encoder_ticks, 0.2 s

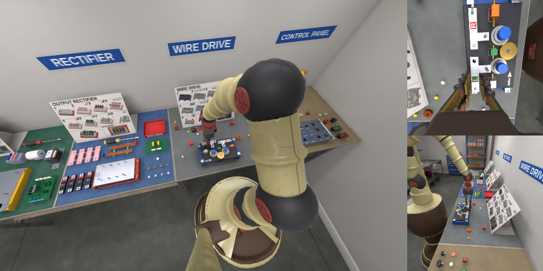R joints -8 -1 38 112 0 30 98, 439 57 947, 0 0 -100, -100 1 0, 19. Torso joints 254. Base. Camera 42 177 1730, 50 -12 -86, -23 -97 0
1959,2037,2484,3325,2049,2394,3167,19,254,0,0,2048

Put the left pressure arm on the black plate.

1958,2042,2488,3323,2049,2386,3168,10,254,0,0,2048
